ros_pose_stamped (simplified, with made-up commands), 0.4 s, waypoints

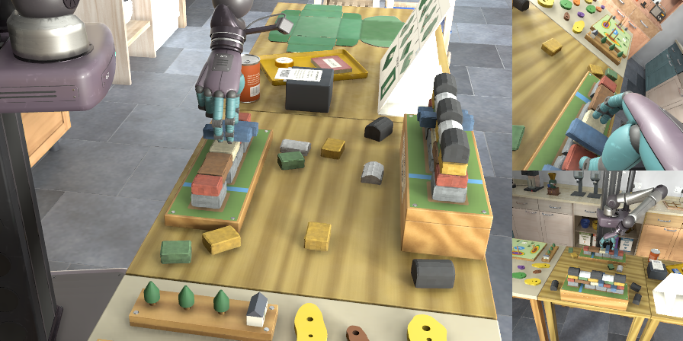R 372 -74 93, 1 0 -100, -26 -97 0, 59, tips 15 8 124, 23 83 126, 6 83 125, -10 41 59, -22 40 54. Base. Camera 332 -1174 627, 7 87 -49, 100 -8 0
pose: {position: {x: 0.3725, y: -0.0741, z: 0.0932}, orientation: {x: -0.991, y: 0.132, z: -0.003, w: 0.002}}
gripper: {position: 0.0592}
thumb: {thumb_x: 0.0151, thumb_y: 0.0085, thumb_z: 0.1241}
index: {index_x: 0.0235, index_y: 0.0826, index_z: 0.1257}
middle: {middle_x: 0.0058, middle_y: 0.0827, middle_z: 0.1255}
ring: {ring_x: -0.0097, ring_y: 0.0412, ring_z: 0.0591}
little: {little_x: -0.0215, little_y: 0.0400, little_z: 0.0543}
base: {forward: 0.0000, left: 0.0000, turn_left: 0.000}

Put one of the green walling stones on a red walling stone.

pose: {position: {x: 0.4643, y: -0.0822, z: 0.0605}, orientation: {x: -1.000, y: -0.023, z: -0.004, w: 0.004}}
gripper: {position: 0.0626}
thumb: {thumb_x: 0.0149, thumb_y: 0.0078, thumb_z: 0.1247}
index: {index_x: 0.0236, index_y: 0.0849, index_z: 0.1257}
middle: {middle_x: 0.0059, middle_y: 0.0849, middle_z: 0.1255}
ring: {ring_x: -0.0096, ring_y: 0.0406, ring_z: 0.0636}
little: {little_x: -0.0215, little_y: 0.0390, little_z: 0.0583}
